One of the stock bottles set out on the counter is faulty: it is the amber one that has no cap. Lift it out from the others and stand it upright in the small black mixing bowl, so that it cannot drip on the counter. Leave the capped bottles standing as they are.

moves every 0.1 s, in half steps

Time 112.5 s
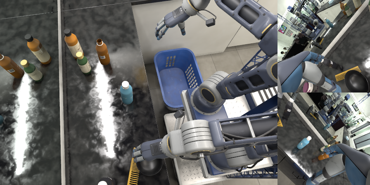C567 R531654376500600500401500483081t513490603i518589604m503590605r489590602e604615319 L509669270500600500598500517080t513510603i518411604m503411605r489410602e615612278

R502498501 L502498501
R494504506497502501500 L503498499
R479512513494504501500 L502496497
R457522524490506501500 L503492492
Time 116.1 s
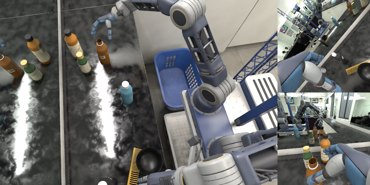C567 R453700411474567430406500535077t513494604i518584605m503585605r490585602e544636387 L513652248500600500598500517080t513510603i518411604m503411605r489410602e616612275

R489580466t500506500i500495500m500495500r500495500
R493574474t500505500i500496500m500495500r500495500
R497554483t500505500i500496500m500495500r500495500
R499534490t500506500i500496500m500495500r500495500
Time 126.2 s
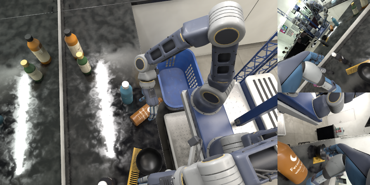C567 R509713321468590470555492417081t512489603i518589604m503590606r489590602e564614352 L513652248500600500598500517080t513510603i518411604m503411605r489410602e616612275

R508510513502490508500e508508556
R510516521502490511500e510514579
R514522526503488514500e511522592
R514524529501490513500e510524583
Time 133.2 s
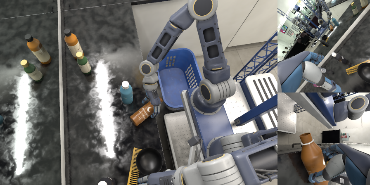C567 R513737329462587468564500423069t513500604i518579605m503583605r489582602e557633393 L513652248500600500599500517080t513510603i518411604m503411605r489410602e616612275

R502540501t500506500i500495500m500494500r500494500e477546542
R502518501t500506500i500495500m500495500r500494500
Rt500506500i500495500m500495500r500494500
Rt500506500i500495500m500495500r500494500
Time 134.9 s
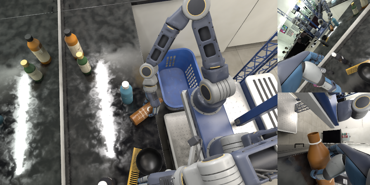C567 R513740329462587468564500423049t514507605i518568605m503569605r490568602e554640398 L513652248500600500598500517080t513510603i518411604m503411605r489410602e616612275

hold
R501484498501502498500e511496502
R501468498501504496500e521488497
R500448500502508487500e527468477
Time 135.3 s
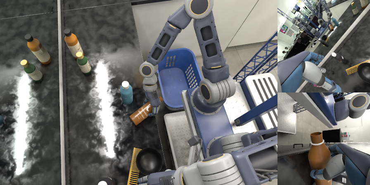C567 R513736329464588469562498422049t514507605i518568606m503569606r490567602e556638398 L513652248500600500598500517080t513510603i518411604m503411605r489410602e616612275

R500430500503512478500
R498422499503516473500
R498422499504518472500
R499424497505518470500t499533492m501489497r500496500
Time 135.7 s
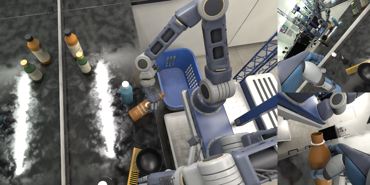C567 R513720329480595476551490415049t514507605i518568606m503569606r490567602e563628388 L513652248500600500598500517080t513510603i518411604m503411605r489410602e616612275

R499430497504516469500
R499434494504516469500
R498438489504518469500
R496442481504518469500
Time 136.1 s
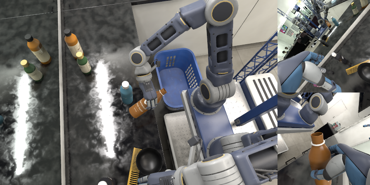C567 R512707327500598481536483408049t513507605i518568606m504569606r490567602e565621377 L513652248500600500598500517080t513510603i518411604m503411605r489410602e616612275

R497450472504518469500
R498458463507516468500
R498466456505516470500
R498476448504518469500
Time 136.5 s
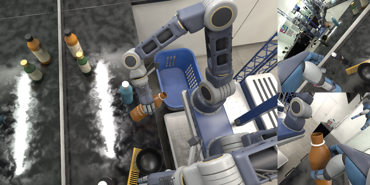C567 R512699318521596484519480404049t512507605i518568606m504569606r490567602e562619371 L513652248500600500598500517080t513510603i518411604m503411605r489410602e616612275

R496486445504518469500
R496492445504518469500
R496496445505518470500
R499498444505518470500
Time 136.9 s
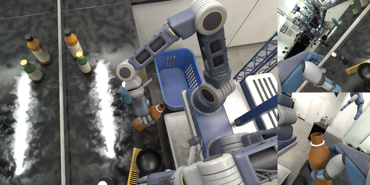C567 R512698306542589484501482402049t512507604i518568606m504569606r490567602e554621368 L513652248500600500598500517080t513510603i518411604m503411605r489410602e616612275

R497498443504518469500
R497498443504518469500
R497498440505518470500t502533492
R499498437505518470500
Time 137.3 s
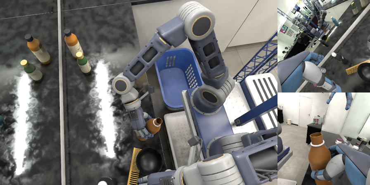C567 R512697293560578481484488402049t512507604i518568606m504569606r490567602e546624365 L513652248500600500598500517080t513510603i518411604m503411605r489410602e616612275

R498498434504518469500
R498498431504516469500
R497498426504516472500t503533493i499482497
R499498422503516473500
